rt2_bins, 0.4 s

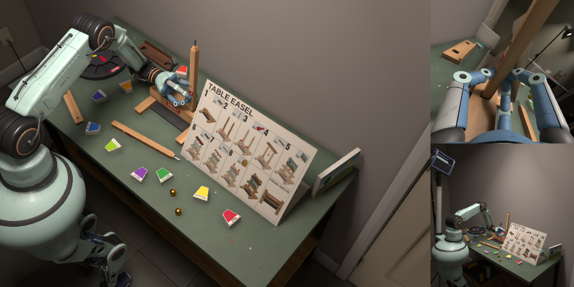R 528 -136 121, 3 -100 2, -99 -3 10, 12, tips 0 -21 146, 10 8 143, 0 8 138. Base. Camera -185 -900 1304, 43 39 -81, 67 -75 0

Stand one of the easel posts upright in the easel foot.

0 127 129 122 128 128 128 255 127 128 128 129 128 129 128 128 128 128 128 128
